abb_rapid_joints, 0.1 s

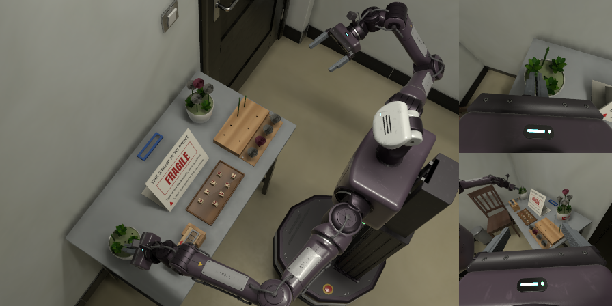R joints -12 67 56 123 -76 42 -101, 396 -267 1142, 41 83 -38, 87 -48 -13, 110. L joints 95 83 -107 81 -29 -8 -80, 616 599 909, 74 19 -64, 25 -97 0, 3. Torso joints 649. Base. Camera 165 786 2565, 19 -37 -91, -84 -53 3
T_ROB_R: MoveAbsJ [-12.3,67.1,56.4,123.3,-76.4,42.0,-101.2], vmax, fine, tool0;
T_ROB_R: g_MoveTo 110.0;
T_ROB_L: MoveAbsJ [94.9,83.3,-106.6,80.8,-29.2,-7.7,-80.4], vmax, fine, tool0;
T_ROB_L: g_MoveTo 3.2;
Set_torso [648.9];
Set_base [0.0,0.0,0.0];

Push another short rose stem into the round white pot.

T_ROB_L: MoveAbsJ [95.0,83.3,-106.5,80.9,-29.5,-7.8,-80.4], vmax, fine, tool0;
T_ROB_L: g_MoveTo 14.2;
Set_base [0.1,0.0,0.0];
